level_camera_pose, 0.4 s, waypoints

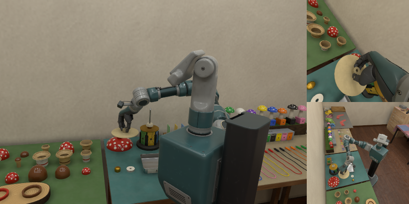R -123 486 1118, 0 100 0, -65 0 76, 17, tips 16 30 124, 24 62 125, 6 61 125, -10 43 56, -22 42 51. Base. Camera 653, 1 29 96, 100 -5 0
R469621529500600500435500576017t500500500i500500500m500500500r500500500l500500500 B500500500

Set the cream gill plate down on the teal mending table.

R465645524499600500442499582003t499512497i499494498m500492497r500499500l501499500
